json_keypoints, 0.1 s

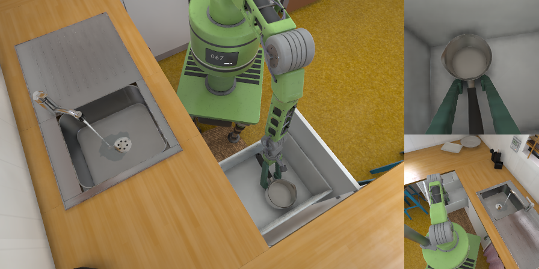R 630 327 586, 27 21 -94, 62 -78 0, 56. Camera 957 47 1788, -39 -7 -92, -16 99 -1
{"arm": {"points": [597.4, 302.1, 698.8, 606.1, 357.3, 586.0, 653.3, 297.6, 586.1]}}

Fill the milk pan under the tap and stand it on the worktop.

{"arm": {"points": [597.3, 301.8, 698.9, 618.5, 341.4, 586.2, 640.9, 313.0, 586.3]}}
